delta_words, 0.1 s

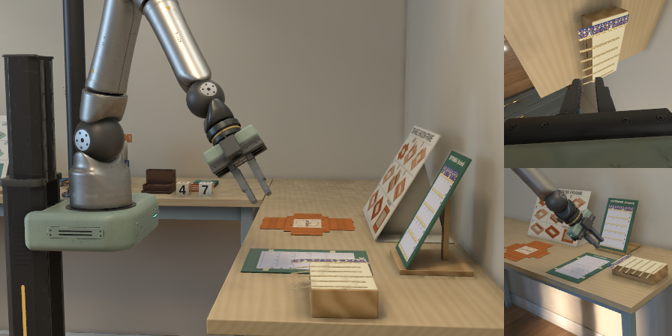R 13 197 1251, 47 79 -39, 86 -52 -1, 20. Camera 1178, 0 12 99, 100 0 0

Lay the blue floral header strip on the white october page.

R right 3 down 14 away 1 tipaway 3 ccw 3 tipright 7
